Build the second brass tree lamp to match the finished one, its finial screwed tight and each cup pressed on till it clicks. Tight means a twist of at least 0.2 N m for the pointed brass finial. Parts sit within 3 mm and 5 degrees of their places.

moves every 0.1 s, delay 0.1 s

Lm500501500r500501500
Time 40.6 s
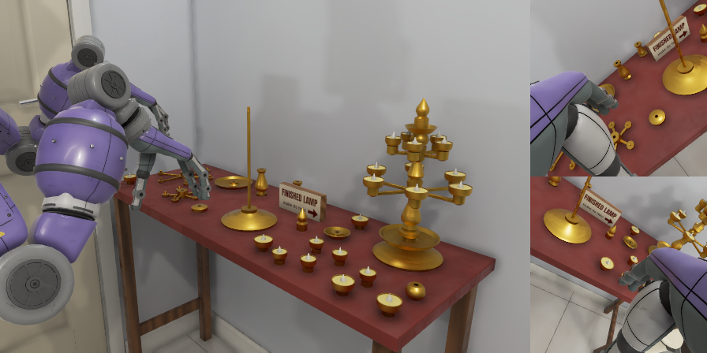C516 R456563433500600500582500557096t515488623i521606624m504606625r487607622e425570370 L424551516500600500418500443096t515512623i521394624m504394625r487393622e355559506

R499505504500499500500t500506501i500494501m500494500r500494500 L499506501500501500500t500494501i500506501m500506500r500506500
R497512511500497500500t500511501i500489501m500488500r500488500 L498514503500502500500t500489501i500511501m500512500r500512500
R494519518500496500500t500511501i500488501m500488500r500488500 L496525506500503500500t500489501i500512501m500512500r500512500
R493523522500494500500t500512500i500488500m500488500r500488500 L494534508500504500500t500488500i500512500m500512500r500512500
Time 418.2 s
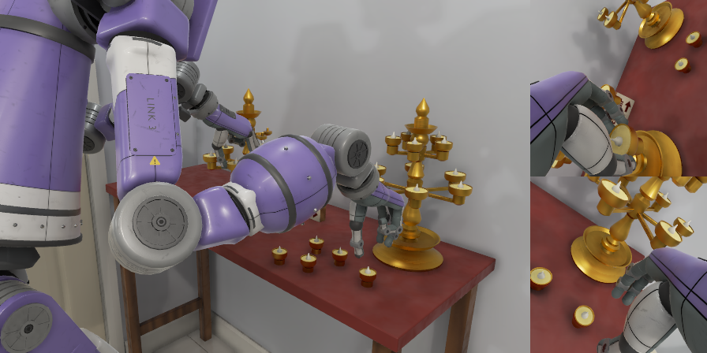C516 R546581424504600504579494561051t515513624i524580625m506580625r490540566e467548364 L483561487500595530401504486034t514478624i524430625m505429625r490458556e397544500

L499499500t500501500i500498500m500499500
L499490499t500501500m500498500
L499481496t500502500i500498500m500498500
L496480483t501507500i500492500m500492500r500501504
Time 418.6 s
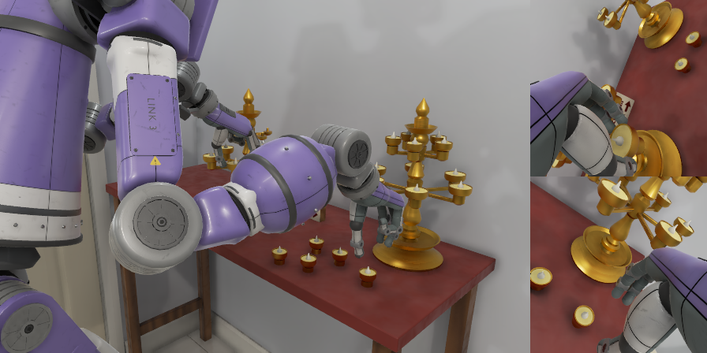C516 R546581424504600504579494561051t515513624i524580625m506580625r490540566e467548364 L483559487500595530401504487039t514480624i524427626m505427626r490458556e397544500

L495486470m500493500r500502506
L505500464500504500500i500495500r500502506e517502488
L518513464500509500500m501499500r500501506
L527522468500511500500
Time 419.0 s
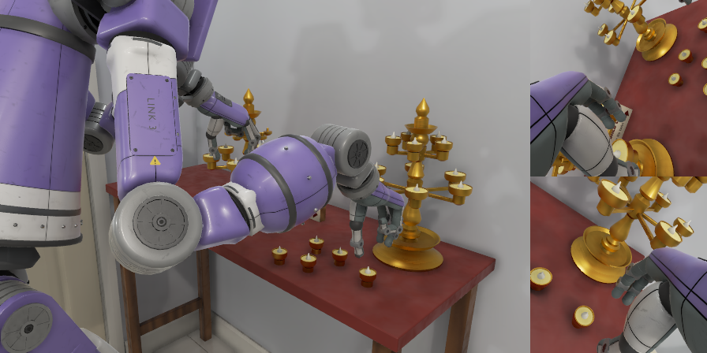C516 R546581424504600504579494561051t515513624i524580625m506580625r490540566e467548364 L482554476501595530401504489052t515487624i524420626m505420626r490460561e404544497

L531525471500511500500r500500503e515500487
L532526473500512499500r500500502e519490498
L533527473500512499500t500499500e524482506
L533527474499512499500e523486499
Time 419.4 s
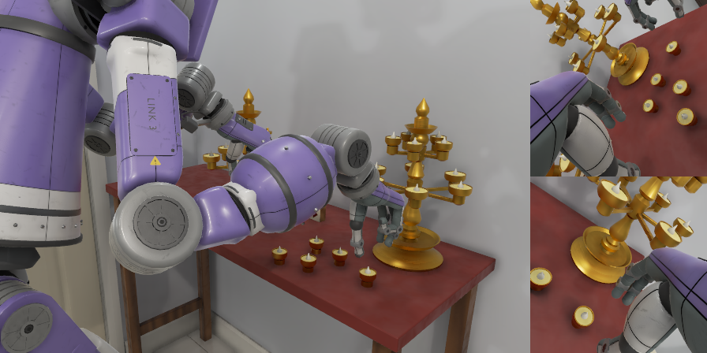C516 R546581424504600504579494561051t515513624i524580625m506580625r490540566e467548364 L495564463505595530400504506053t515487624i524420626m506420626r490460565e412543493

L533526474499512499500e520494488
L530524475499511499500e517497483
L526522478499510499500
L520517483499507499500
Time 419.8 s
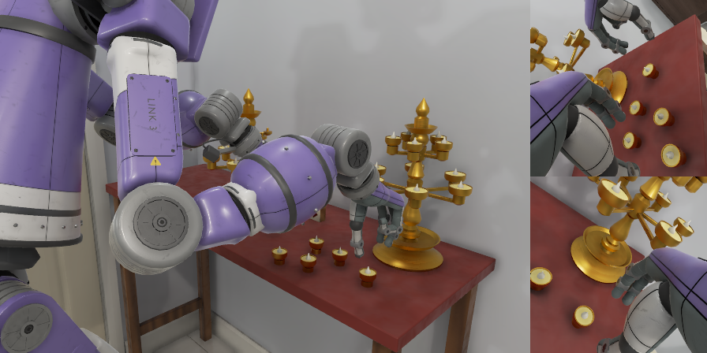C516 R546581424504600504579494561051t515513624i524580625m506580625r490540566e467549364 L509575452510595529403504522052t515487624i524420626m506420626r490460566e421538489

L513511489499505499500
L507505494
L502502499
L500501500500500500500
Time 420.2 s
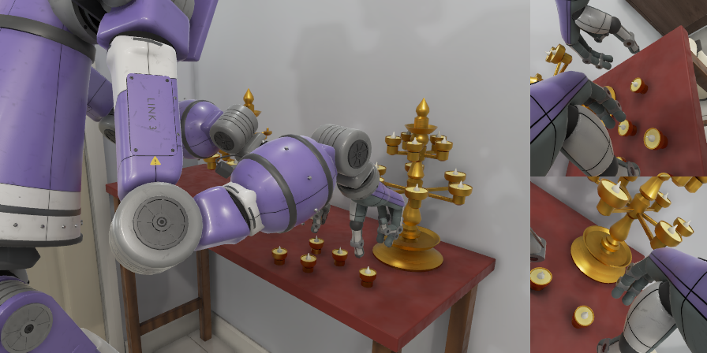C516 R546581424504600504579494561051t515513624i524580625m506580625r490540566e467548364 L515580446513595527405505530052t515487624i524420626m506420626r490460566e425538484

L500500500
hold
hold
hold
L504508499t500497500i500502500m500502499
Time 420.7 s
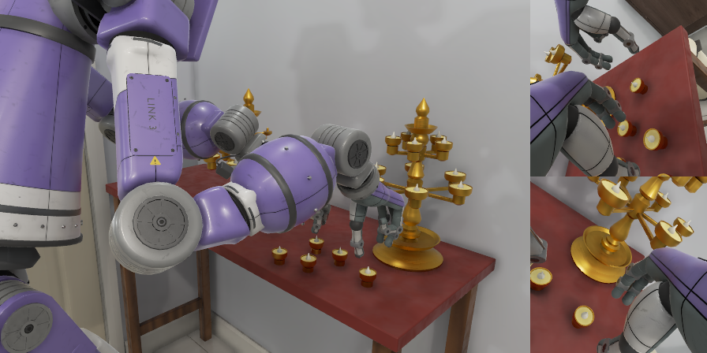C516 R546581424504600504579494561051t515513624i524580625m506580625r490540566e467548364 L515580446513595527405505530052t515487624i524420626m506420626r490460566e425538484

L508517498t501487498i499507499m500507498r500499498
L510524497t500497500i500502500m500502500r500499500
L511527497t501487498i499507499m500507499r500500498
L508527498t499505501i500498500m500498501r500500501
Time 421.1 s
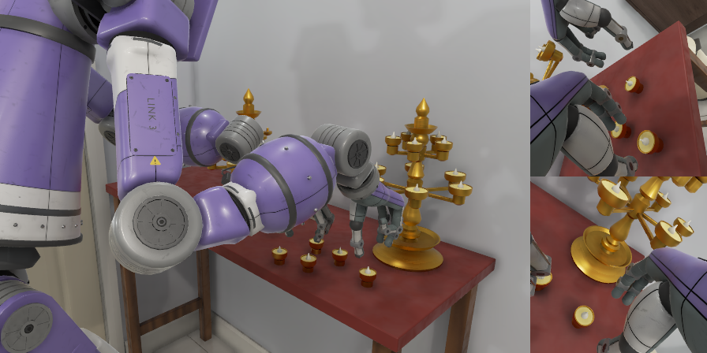C516 R546581424504600504579494561051t515513624i524580625m506580625r490540566e467548364 L518587445513595527405504530039t516479624i523425625m506424624r490459565e426538480

L504524499
L502518499
L500513499m500499500
L500506500
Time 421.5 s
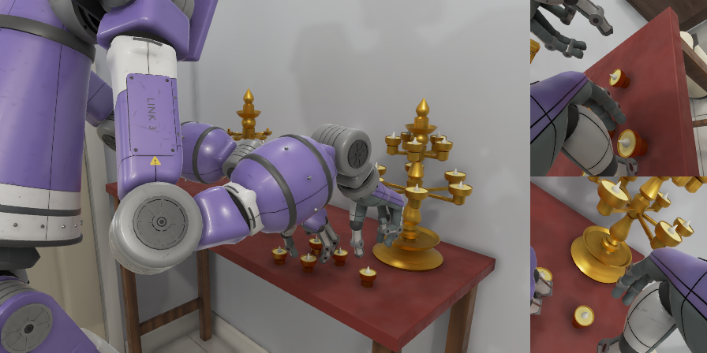C516 R546581424504600504579494561051t515513624i524580625m506580625r490540566e467548364 L521597445513595527405504529045t515483624i523423625m506423625r490459566e427540475

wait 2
L500500500
Lt501496500i500502500m500503500
Lt501494500i500504500m500505500
Li500504500m500505500
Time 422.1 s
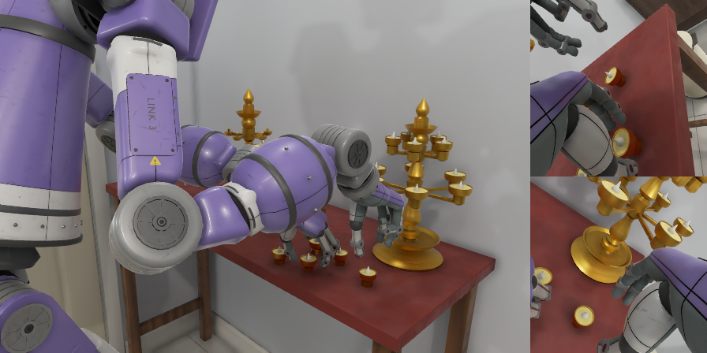C516 R546581424504600504579494561051t515513624i524580625m506580625r490540566e467548364 L521599445513595527405505530045t515483625i523423625m506423625r490459566e427540475

Lt500495500i500504500m500505500
Lt500496500i500504500m500505500
Lt500496500i500504500m500505500
Lt500496500i500504500m500505500
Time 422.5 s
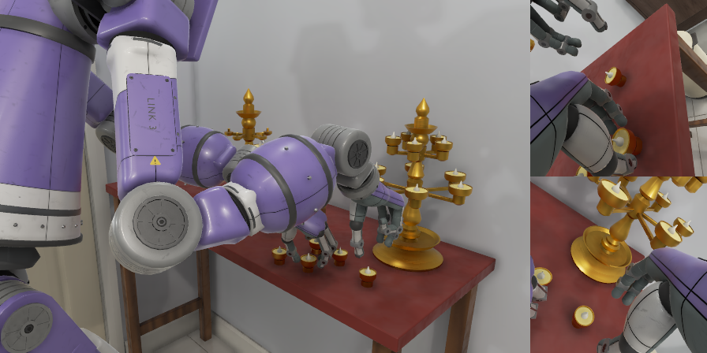C516 R546581424504600504579494561051t515513624i524580625m506580625r490540566e467548364 L521599445513595527405505530032t515477625i523428625m506430625r490459566e427540475

Lt499500500i500504500m500502500
Li500504501m500500499
Li500504500
Li500505500
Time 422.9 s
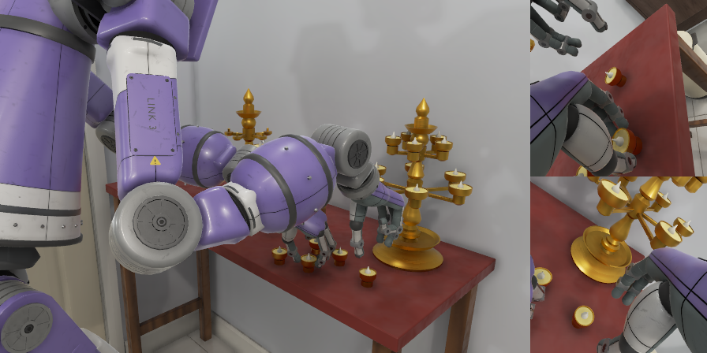C516 R546581424504600504579494561051t515513624i524580625m506580625r490540566e467548364 L521598445513595527405505530029t515476625i523433625m506432625r490459566e427540475

Lt501490498i500504499m500504499
Lt502479495i499508498m500509498r500500497
Lt504471491i498511496m499512496
Lt503474492i498512496r500500497
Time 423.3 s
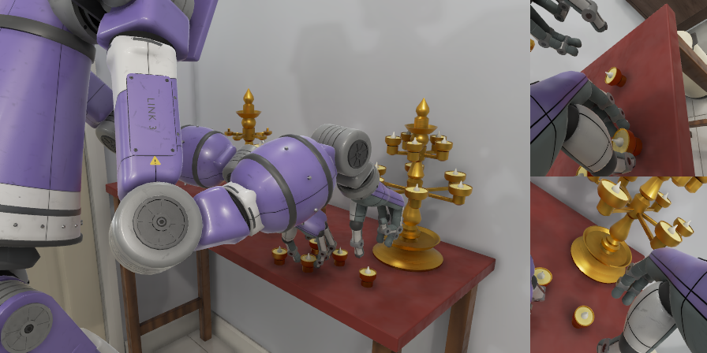C516 R546581424504600504579494561051t515513624i524580625m506580625r490540566e467548364 L521599445513595527405505530026t514475625i524435626m506433625r490459565e427540475

L500497500t503474491i498514495m499513495r500500497
L500493500
L500489500m500512496r500500497e502496507
L500487500
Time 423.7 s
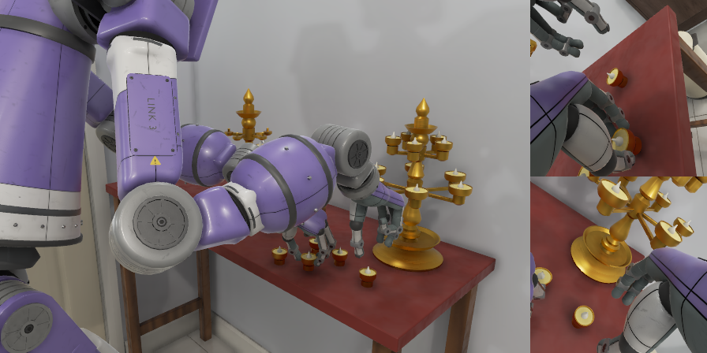C516 R546581424504600504579494561051t515513624i524580625m506580625r490540566e467548364 L521597445513595527405505529024t515473624i524435625m506434625r490459561e427540475

L500491500r500499497
hold
hold
L495490505r500499498
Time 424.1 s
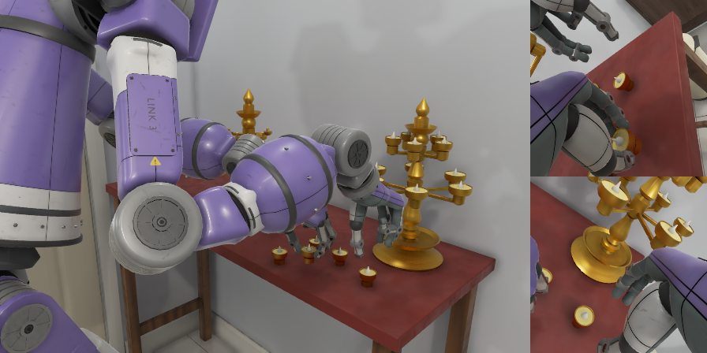C516 R546581424504600504579494561051t515513624i524580625m506580625r490540566e467548364 L521594445513595527405505530024t515473624i524435625m506434625r490458558e427539477

L490480511
L484470517t503473491m500513495
L480464520t504470489i498516495m500515494r500499499
L476459524t504466487i497518494m499516493
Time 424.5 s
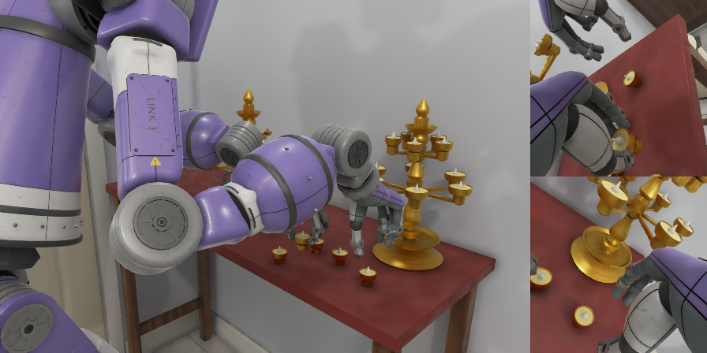C516 R546581424504600504579494561051t515513624i524580625m506580625r490540566e467548364 L517586449513595527405505530024t515473624i524435625m506434625r490457556e424539484

L475460526t505465486m499517493e485488536
L474462527e487477542
L473463527e486476540
L471464529e481480535
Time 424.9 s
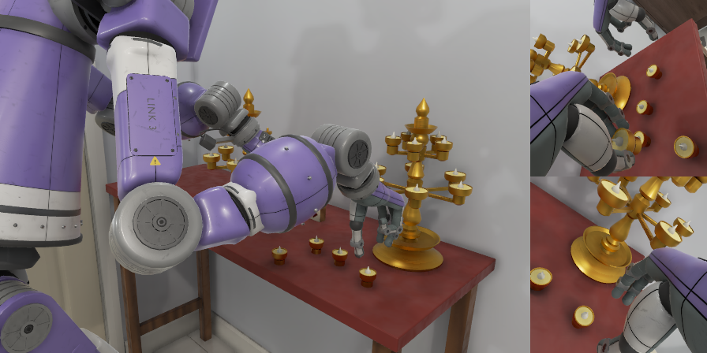C516 R546581424504600504579494561051t515513624i524580625m506580625r490540566e467548364 L506569459514595527405506530024t515473624i523435625m506434625r490457556e418533499

L470465530
L471465530
L470466530
L470466530e473487522
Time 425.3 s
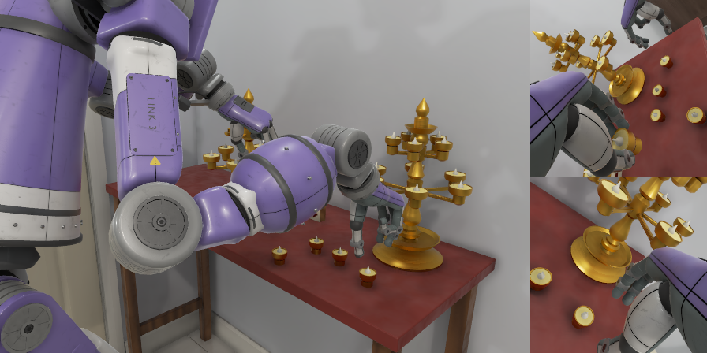C516 R546581424504600504579494561051t515513624i524580625m506580625r490540566e467548364 L493553472514595527405505530024t515473624i523435625m506434625r490457556e408526513

L471466531
L475469530
L482475529
L496486529
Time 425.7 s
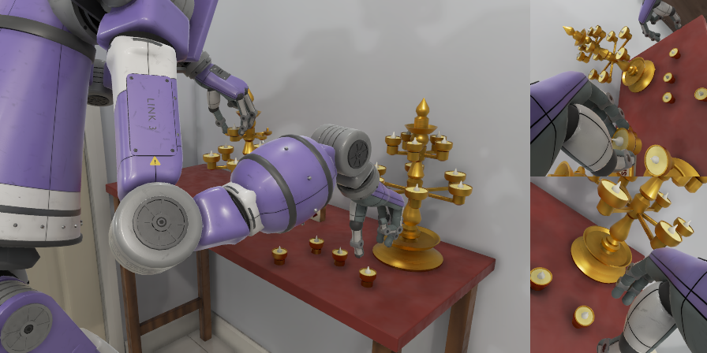C516 R546581424504600504579494561051t515513624i524580625m506580625r490540566e467548364 L480538486514595527405505530024t515473624i523435625m506434625r490457556e394518524

L507496528t503468487i498517494m500515493
L510504522t502473491i498514496m500513495
L508507515t503470489i498516495m499515494
L504506507t503471490i498515495m499514494
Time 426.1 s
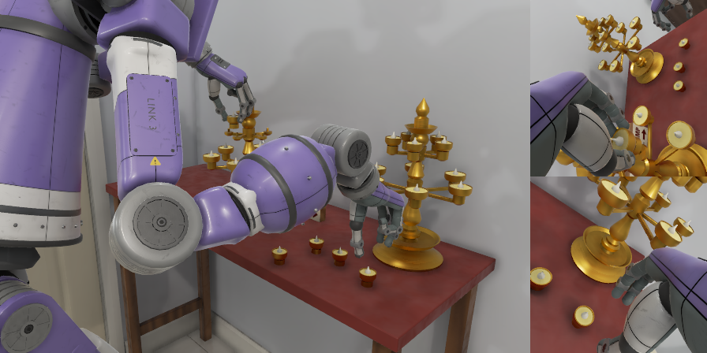C516 R546581424504600504579494561051t515513624i524580625m506580625r490540566e467548364 L482536496513595527405505530024t515473624i524435625m507434625r490457556e392516525

L501503502t503475492i498513496m500512495
hold
hold
L500501500
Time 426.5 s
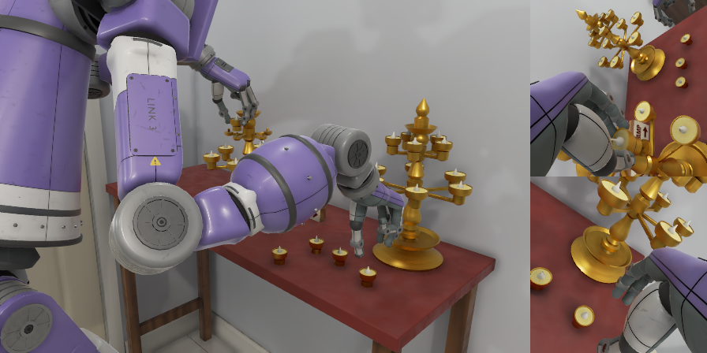C516 R546581424504600504579494561051t515513624i524580625m506580625r490540566e467548364 L483538498513595527405505530024t515474625i524435626m507434625r490457556e391516525

L500502500
L500505499
L500508499
L500509500
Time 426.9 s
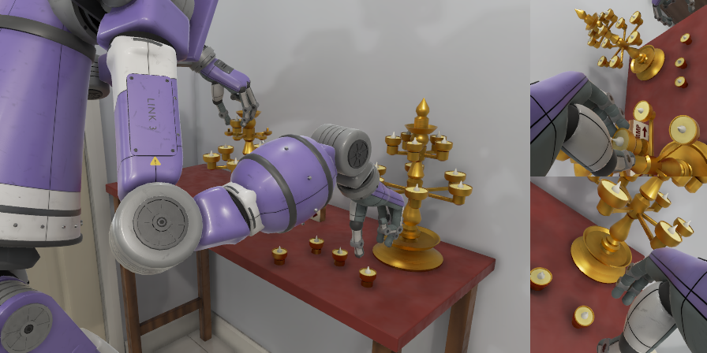C516 R546581424504600504579494561051t515513624i524580625m506580625r490540566e467548364 L483539498513595527405505530024t515474625i524435626m507434625r490457556e391518524

L500509501
L500506500
Lt503471490i498515495m499514494
Lt504468487i498516494m499516493
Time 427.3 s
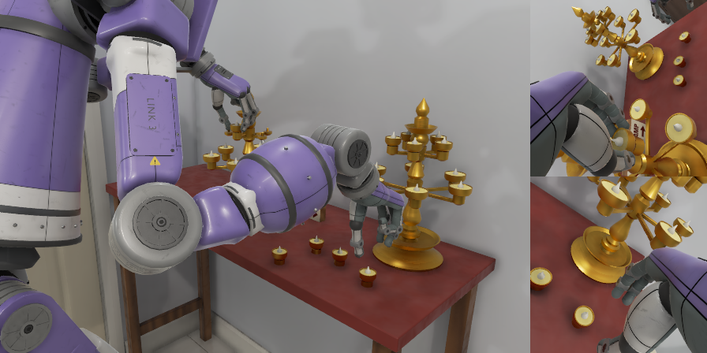C516 R546581424504600504579494561051t515513624i524580625m506580625r490540566e467548364 L483541498514595527405505529024t514474624i524435625m506434625r490457556e390519524

Lt505464486i498518494m499517493
Lt503472491i498513496m499513495
L500503500t501490498i499504499m500504499
L500501500t500501500i499499500m500499500
L500500500t500501500i500498500m501499500
L499498500t500502500i500498500m500498500
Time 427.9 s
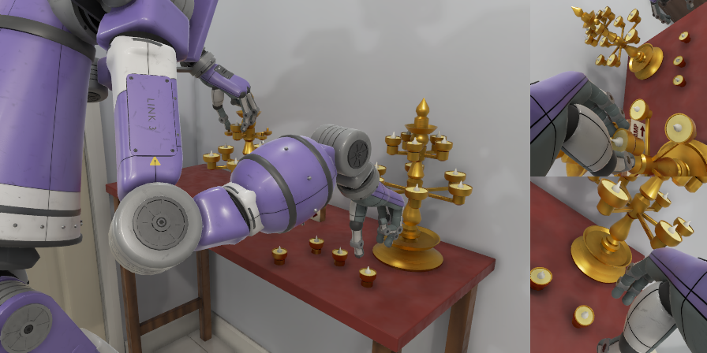C516 R546581424504600504579494561051t515513624i524580625m506580625r490540566e467549364 L483541498513595527405505529027t514475625i524434625m506433625r490457556e390519524

L499488499t500502500i500498500m500498500
L497479495t501505500i500494500m500495500r500501502
L491481481t501507500i500492500m500492500r500501505
L488492468499499500500t501505500m500494500r500501505
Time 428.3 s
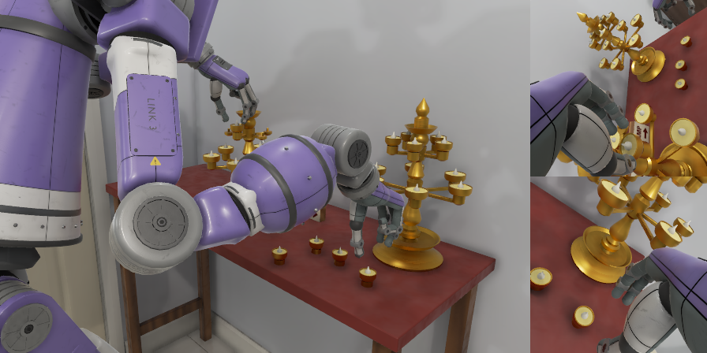C516 R546581424504600504579494561051t515513624i524580625m506580625r490540566e467549364 L482535496513595527405505529034t514479625i524430625m506429625r490457557e391516525

L498511464496497501500t500502500r500501505
L513529467494495502500r500501505
L522537469493494502500r500501504
L524538471493494502500r500501503
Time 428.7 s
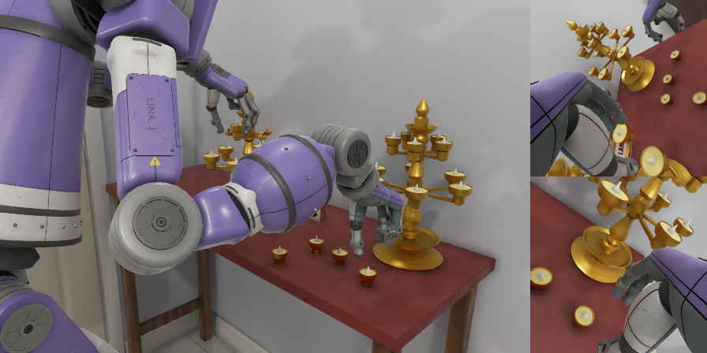C516 R546581424504600504579494561051t515513624i524580625m506580625r490540566e467549364 L483542481510597522403505524043t515482625i524424626m506424625r490459563e398521521

L524539472492494501500r500501502e518521476
L523541473492494501500
L522542475493494501500
L521544477493494500500
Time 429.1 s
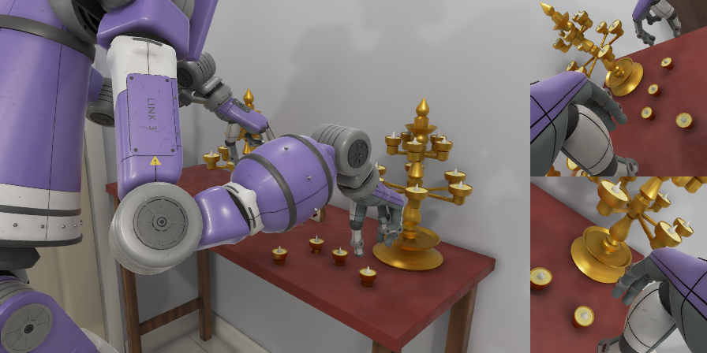C516 R546581424504600504579494561051t515513624i524580625m506580625r490540566e467548364 L493559469506599511401504514043t515482625i524424626m506424625r490460566e406531510

L518543480493494500500
L515541483493495500500
L511531488495496499500
L507522492497497499500
